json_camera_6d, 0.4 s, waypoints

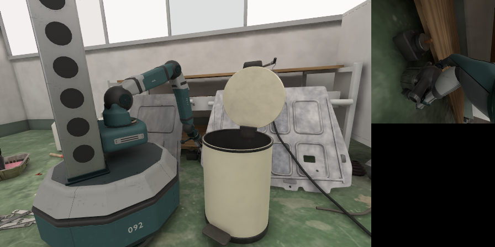R 127 190 1213, 51 85 8, 14 -17 97, 96, tips 15 -12 123, 21 106 124, 4 106 125. Camera 555, -6 -97 -23
{"arm": {"position": [0.127, 0.190, 1.213], "rotation": [-0.845, 0.491, 0.210, 0.142, -0.172, 0.975], "gripper": 0.096, "thumb": [0.015, -0.012, 0.123], "index": [0.021, 0.106, 0.124], "middle": [0.004, 0.106, 0.125]}}

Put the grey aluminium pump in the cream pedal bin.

{"arm": {"position": [0.127, 0.191, 1.212], "rotation": [-0.846, 0.491, 0.209, 0.140, -0.174, 0.975], "gripper": 0.092, "thumb": [0.015, -0.007, 0.124], "index": [0.021, 0.099, 0.125], "middle": [0.004, 0.101, 0.125]}}
